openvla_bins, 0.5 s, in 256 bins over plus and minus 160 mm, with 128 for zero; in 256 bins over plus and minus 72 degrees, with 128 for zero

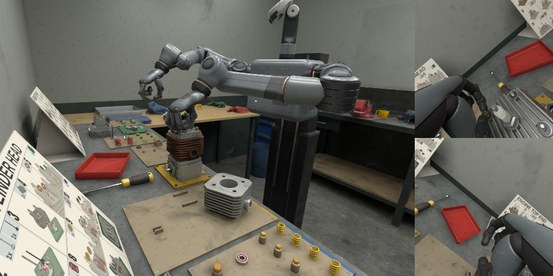R -243 -163 982, -3 95 30, -83 14 -54, 9, tips 17 28 107, 26 64 109, 6 43 74, -13 40 67. L -85 -21 740, -3 95 31, 87 -13 48, 0, tips 16 -36 107, 25 -55 109, 6 -44 66, -13 -41 59. Base. Camera 379, 4 -95 -29

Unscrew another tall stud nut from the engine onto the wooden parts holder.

128 128 128 128 128 128 24 128 128 128 128 128 128 128 128 128 128 128 128 129 126 128 129 104 121 0 128 128 128 128 128 128 128 127 127 128 127 126 128 128 128
